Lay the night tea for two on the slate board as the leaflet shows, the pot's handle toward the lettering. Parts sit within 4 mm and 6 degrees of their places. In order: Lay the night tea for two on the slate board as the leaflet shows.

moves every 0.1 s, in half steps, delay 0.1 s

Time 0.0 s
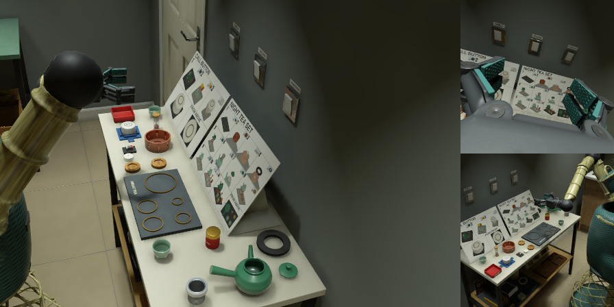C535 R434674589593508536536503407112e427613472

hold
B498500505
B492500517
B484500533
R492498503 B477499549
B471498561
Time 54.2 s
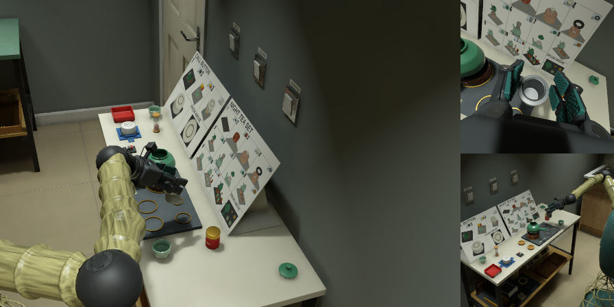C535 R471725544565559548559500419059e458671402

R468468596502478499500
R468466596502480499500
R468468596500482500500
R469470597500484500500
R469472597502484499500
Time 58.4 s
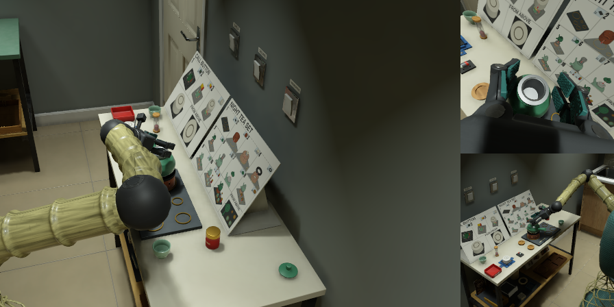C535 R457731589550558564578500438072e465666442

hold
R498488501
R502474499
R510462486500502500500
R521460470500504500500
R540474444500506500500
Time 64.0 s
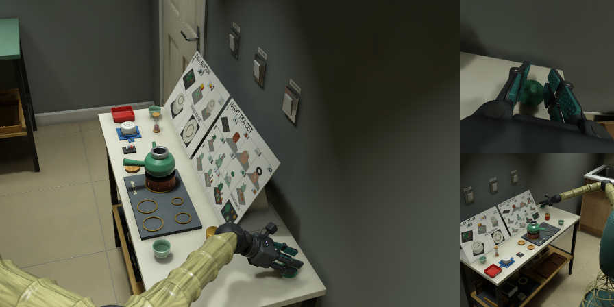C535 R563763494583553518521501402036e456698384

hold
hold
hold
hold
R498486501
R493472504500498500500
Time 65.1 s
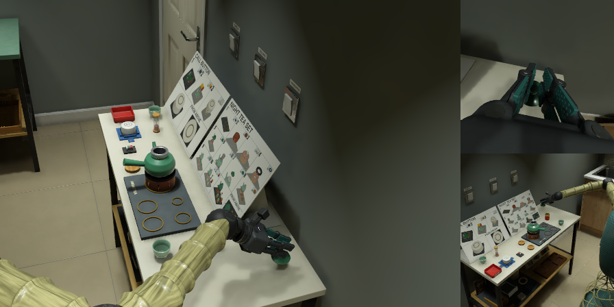C535 R552750501581553523526501404016e454694381

R409468557498486501500
R409470557498486501500e501492506
R410472559500486500500
R410476559500484500500
R411474561500482500500
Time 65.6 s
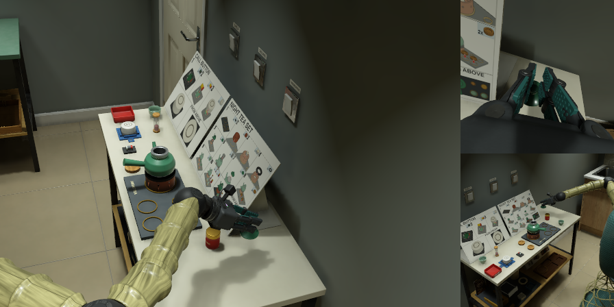C535 R528742516578554533538500408016e454690382

R410472564500482500500
R411472565500482500500
R414474566500482500500
R418472568500482500500
R419470570500482500500
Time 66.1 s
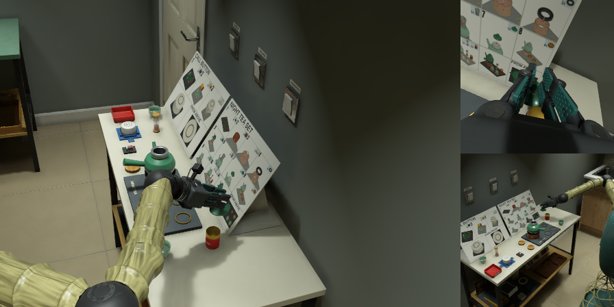C535 R504735533572553545553500415016e457683390

R420470572500482500500
R424472574500482500500e514472553
R426472577500482500500e515470557
R430470580500482500500e513466565
R432470580500484500500e510462569
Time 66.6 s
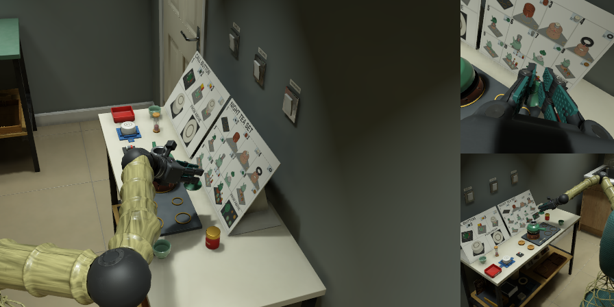C535 R484727553564553556566500425016e460674405

R433470582500484500500e509462575
R434468584500486500500e508464577
R437468584500486500500
R437474584500488500500
R441480575500490500500
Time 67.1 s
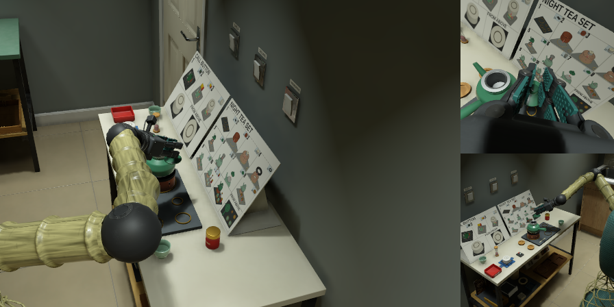C535 R466719576556554563575500434016e462664427

R451488564500492500500
R467502542
R482514523
R492516510501498502500
R498514504
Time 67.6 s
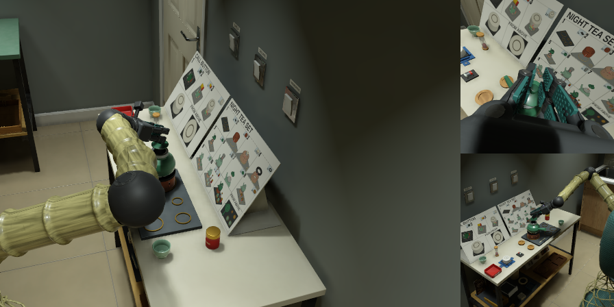C535 R457719589553554566578500437016e463662439

R500508500
R500504500
R500502500
hold
hold
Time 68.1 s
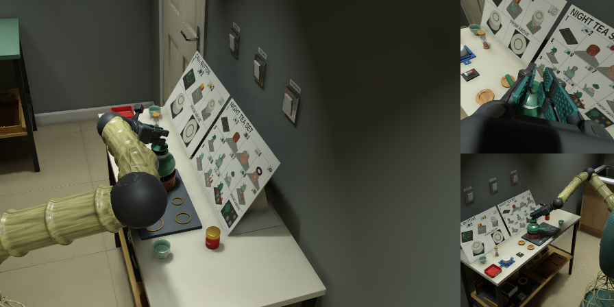C535 R457721589552554566578500438016e463663439

hold
hold
hold
R499500498
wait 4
R500504500
R501508502
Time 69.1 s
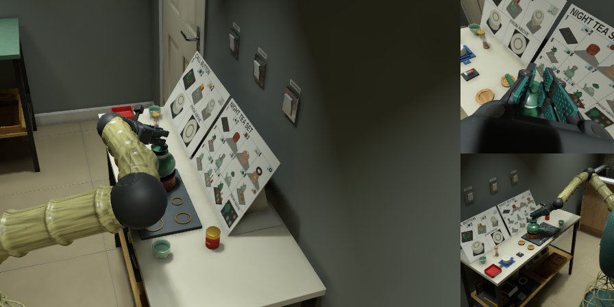C535 R457721589552554566578500438016e463663439

R501510502
R500510500
R498510501
R498510501
R500510500
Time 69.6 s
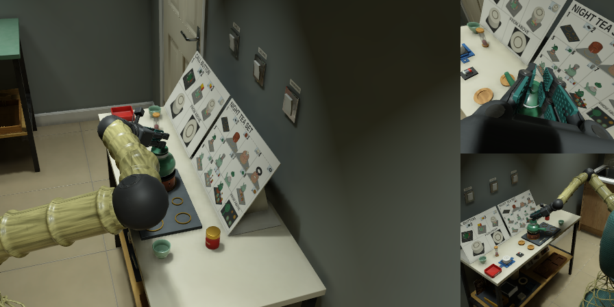C535 R457724589552554566578500438016e464664440

R500506500
hold
R498502501
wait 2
R498502501500500500514
hold
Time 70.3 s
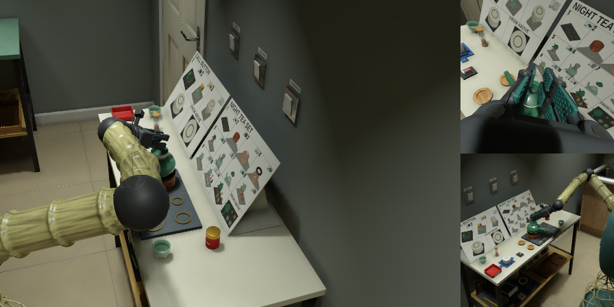C535 R457725589552553566578500438016e464665440

hold
R500498500
hold
hold
hold
R500488500
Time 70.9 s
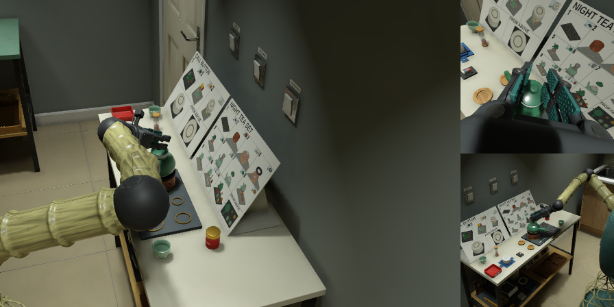C535 R457725589552554566578500438030e464665440

R497474502
R488462507500498500500
R477460519499498498508
R455480538497498499500
R435506555497496502523
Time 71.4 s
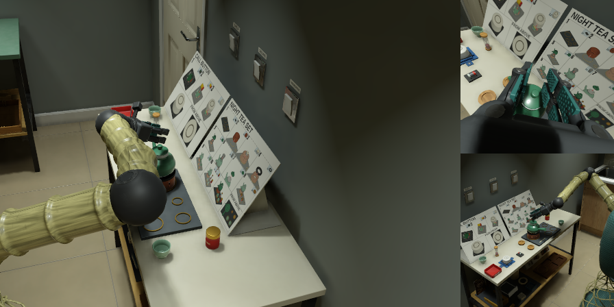C535 R454717592552553567579500439038e462659444

R426530566497494502500
R426542566498494501522
R432560557498494501500e503526591
R441576549498492501506
R457590537499492503500
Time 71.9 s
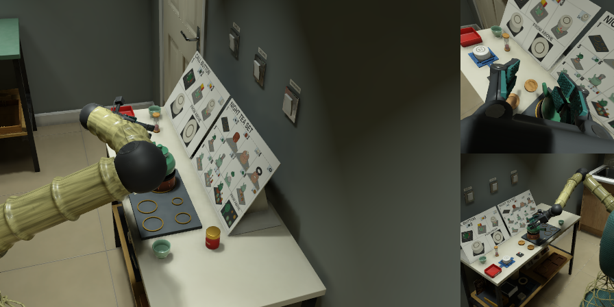C535 R435729608548556568582499443074e461662469

R469598526499494503500
R481594514498494501500
R490582506498496501500
R494560501
R498540501500498500500
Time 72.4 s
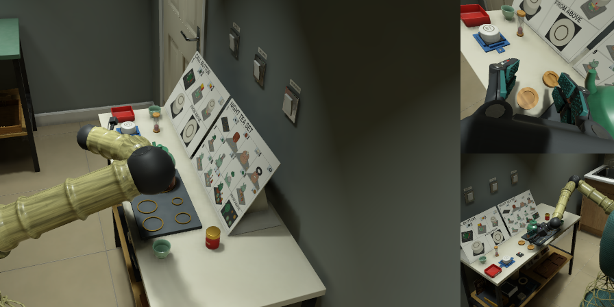C535 R428753613544558569585500447074e464676479

R500524500
R500518500
R500510500
R500506500
hold
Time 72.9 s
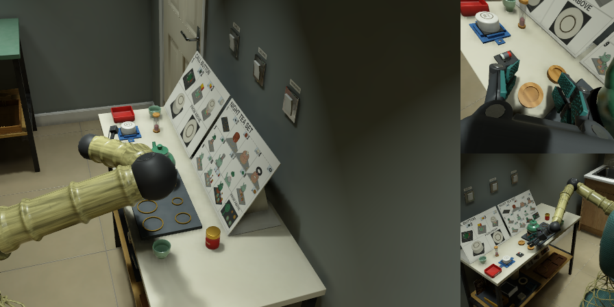C535 R428758613543558569585500447074e465679480

hold
hold
R499514498
R499528498498500501500
R500532500
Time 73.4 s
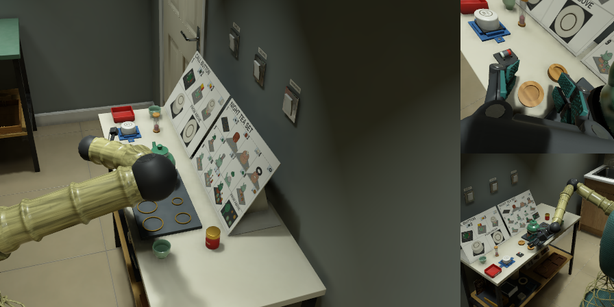C535 R428762613543558569585500447074e465681481

R498524501
R497516499
R500512500
hold
R498502501
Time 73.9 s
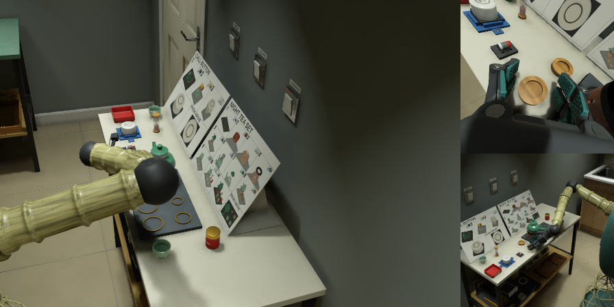C535 R428766613543559569585500447074e466684482

R497500499500500500473
hold
R500500500
hold
hold
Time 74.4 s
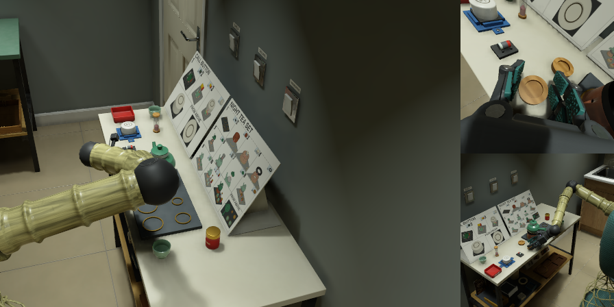C535 R428766613543559569585500447057e466684482

hold
R500488500
R495474496
R477460482500502500500
R455454467
R437464452500504500500
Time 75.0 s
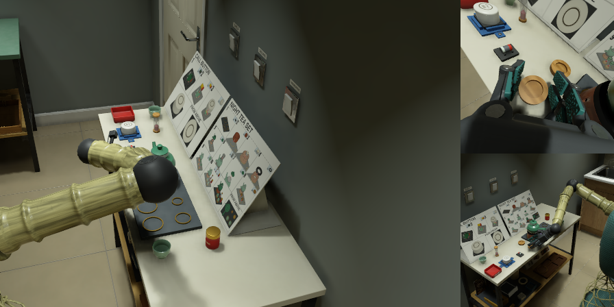C535 R425760610543558569585500447057e465679480

R422480440500506500500
R416492434500508500500
R419496431500508500500
R439498425499508498500
R465498418499508498500
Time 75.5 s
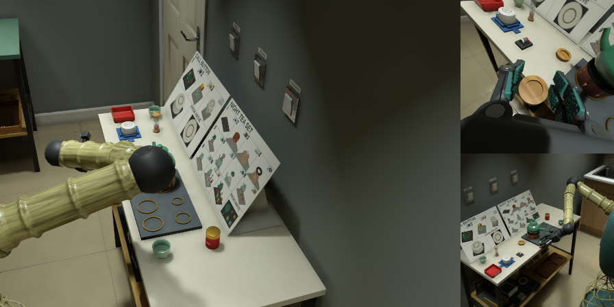C535 R404756593547558567582500442057e462675484

R507498418500508500500
R544496423500508500500
R572494431498508501500
R588494440498508501500
R596496449500508500500
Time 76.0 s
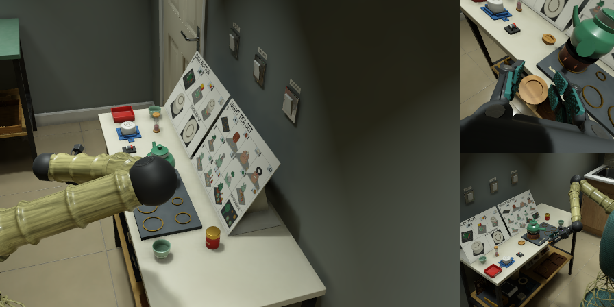C535 R413754573551558563578500437056e467675460

R601494453500508500500
R601494458500508500500
R597496458500506500500
R587504462499506498500
R574510468
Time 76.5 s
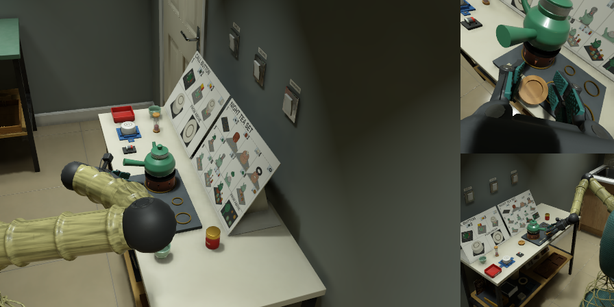C535 R440754561555558560574500432056e468678428

R550516478
R528518487500502500500
R511518495
R503514501
R498510501
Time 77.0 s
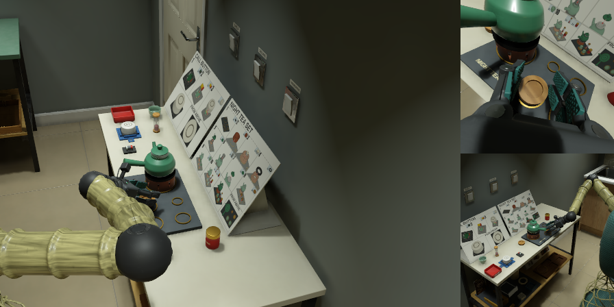C535 R450758556556558559572500431056e467682422

R498506501
hold
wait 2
R500502500
R500506500
R502508499
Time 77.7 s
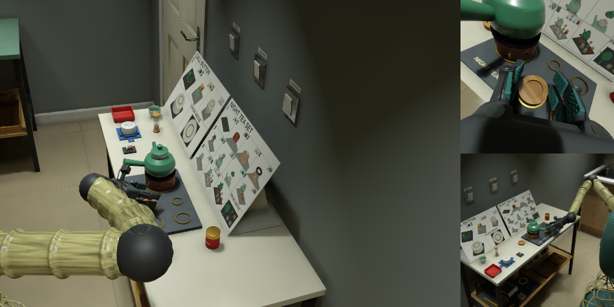C535 R450760556556558559572500431056e468683422

R501508502
R501508502
R500508500
R500508500
R498506501
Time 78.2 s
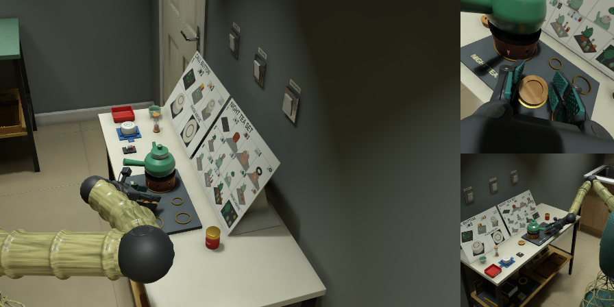C535 R450762556556558559572500431056e468684423

R498504501
hold
R499502498
hold
hold
R500500500
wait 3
R500500500500500500513
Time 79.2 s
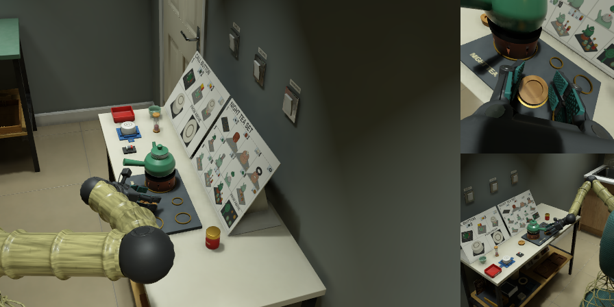C535 R450763556556558559572500431056e468685423

hold
hold
hold
hold
hold
R498490501
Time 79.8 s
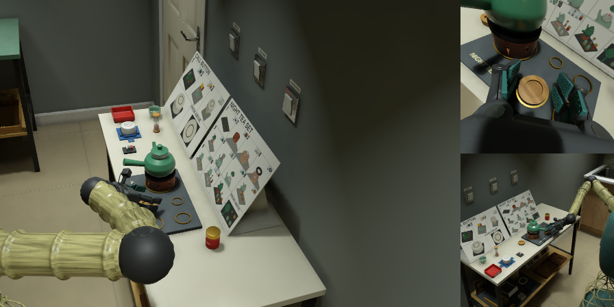C535 R450763556556558559572500431070e468685423

R498480501
R498464504500504500500
R496448509500508500500
R491426520500512500500
R489408528500518500500
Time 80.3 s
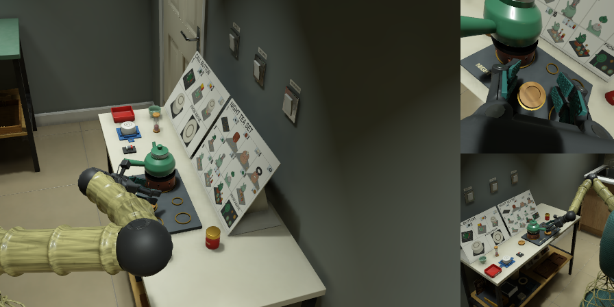C535 R449751558559558556569500427070e467677425

R487402536500522500500
R485408545499526498500
R484426562499528498500
R480446581500530500497
R480470595500532500500
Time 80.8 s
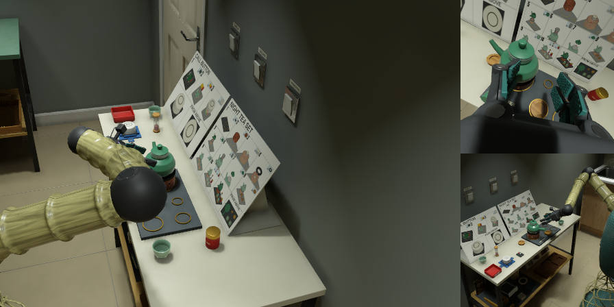C535 R445729573571558540549500413067e461658450

R477492602500532500500
R477510602502532499500e468500664
R478520601502534499500e466514656
R480528600500532500500e458524651
R480532600499532498500e455530642
